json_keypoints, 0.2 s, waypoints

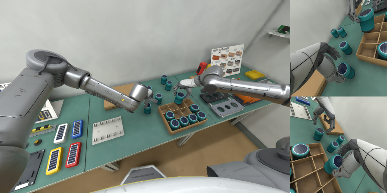R 556 -320 155, 1 -1 -100, 68 73 0, 50, tips 13 17 134, 25 83 136, 7 83 136, -11 47 60. L 551 -93 116, 0 0 -100, -89 46 0, 67, tips 12 -9 134, 26 -92 135, 7 -92 136, -11 -43 71. Base. Camera 134 -13 650, 66 -9 -74, -14 -99 0
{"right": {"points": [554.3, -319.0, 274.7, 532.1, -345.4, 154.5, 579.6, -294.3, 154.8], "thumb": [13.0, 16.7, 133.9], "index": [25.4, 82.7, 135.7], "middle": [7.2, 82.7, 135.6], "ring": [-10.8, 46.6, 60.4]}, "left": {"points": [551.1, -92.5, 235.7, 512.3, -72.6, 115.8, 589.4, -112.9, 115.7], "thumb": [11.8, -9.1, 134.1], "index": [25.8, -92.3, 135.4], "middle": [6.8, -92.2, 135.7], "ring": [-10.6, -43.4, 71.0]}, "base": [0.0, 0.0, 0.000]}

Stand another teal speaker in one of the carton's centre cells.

{"right": {"points": [510.0, -341.1, 273.5, 492.9, -363.1, 153.6, 526.7, -319.9, 153.4], "thumb": [14.0, 34.6, 131.3], "index": [24.5, 74.5, 134.5], "middle": [6.9, 73.0, 133.3], "ring": [-10.8, 45.9, 60.8]}, "left": {"points": [554.2, -88.3, 230.1, 515.3, -68.4, 110.1, 592.9, -108.4, 110.1], "thumb": [11.6, -8.4, 134.1], "middle": [6.8, -92.4, 135.8], "ring": [-10.6, -43.2, 71.1]}}
